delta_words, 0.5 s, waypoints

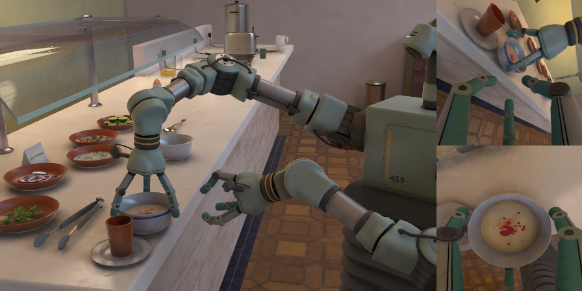R -186 494 1124, -8 100 2, 81 6 59, 142, tips 0 -82 146, 71 41 147, -71 41 147. L -25 460 1043, -79 41 46, -35 -91 20, 50, tips 0 33 147, 28 -16 146, -28 -17 147. Camera 557, -1 30 96, 100 2 0

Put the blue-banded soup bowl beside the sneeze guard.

R right 0 ccw 1 close 5t500505500i496498500m503498500 L right 0 open 1t500500500i500500500m500500500
